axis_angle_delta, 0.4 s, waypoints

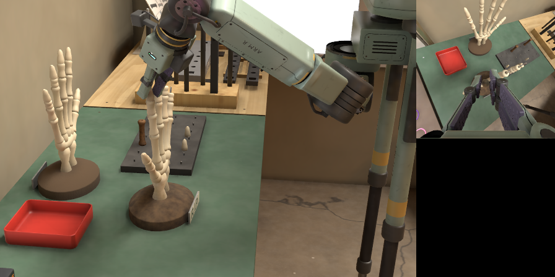R 644 379 1115, 41 -43 -80, -47 -85 22, 16. Base. Camera 386 1456 1491, 12 -91 -40, -99 -14 1

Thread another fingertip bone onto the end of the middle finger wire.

position: -0.1 0.2 0.4; gripper: 2.9
base: 0.0 0.0 0.0
